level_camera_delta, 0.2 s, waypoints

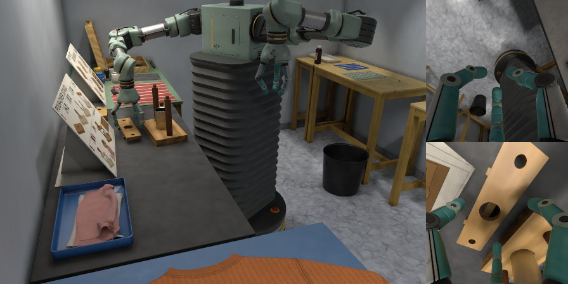R -352 556 1414, 0 100 0, 91 0 41, 106, tips 0 -61 147, 53 30 147, -52 30 146. L 193 338 1125, 0 100 0, -98 0 -21, 36, tips 0 26 147, 23 -14 147, -22 -13 147. Base. Camera 607, 0 42 91, 100 1 0

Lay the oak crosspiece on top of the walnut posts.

R500522500500500500499t500501500i499500501m500500500 L500500500500500500499i500500500m500500500 B500500500
